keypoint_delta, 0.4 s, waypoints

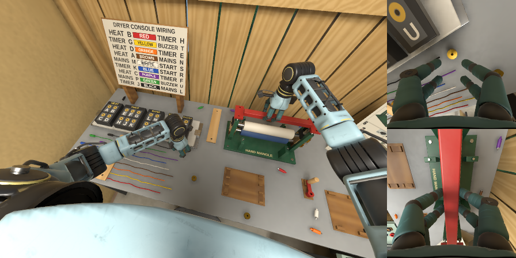R 342 518 412, 1 100 0, 24 0 97, 21, tips 19 -19 130, 19 18 131, -19 19 130, -19 -19 130. L -70 677 316, 0 100 0, 72 0 -69, 35, tips 18 26 131, 19 -26 131, -19 -26 131, -19 26 131. Base. Camera 1549, 0 84 55, 100 0 0

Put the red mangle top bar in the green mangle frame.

R499507500505499514498499486t500523491i500462477m500464478r500536478 L500500500496500503503500496i500500500m500500500r500500500 B500500500
